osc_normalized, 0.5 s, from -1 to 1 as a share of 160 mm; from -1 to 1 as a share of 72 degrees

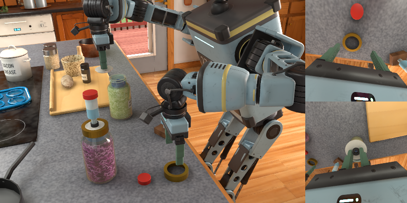R 556 -11 226, -1 -1 -100, 1 -100 1, 21. L 425 386 79, 0 0 -100, -7 -100 0, 94. Base. Camera 668 1030 592, -24 -86 -46, -96 29 -3

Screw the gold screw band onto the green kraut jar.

[-0.002, 0.003, 0.001, 0.000, 0.000, 0.000, 1.00, -0.022, 0.092, -0.032, 0.001, -0.005, 0.038, -0.71, 0.000, 0.000, 0.000]
